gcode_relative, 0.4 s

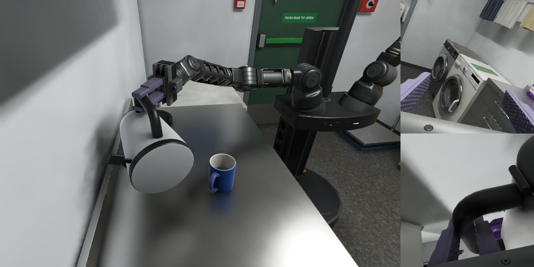R 498 -911 297, 85 -52 -3, -4 -1 -100, 23. L 521 212 183, 86 -50 -7, -46 -84 28, 110. Camera 998 -845 513, -83 13 -53, 15 99 1

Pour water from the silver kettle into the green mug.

T1 G91 G1 X-2.2 Y-0.8 Z0.9 A0.5 B-0.6 C0.0 S0.0
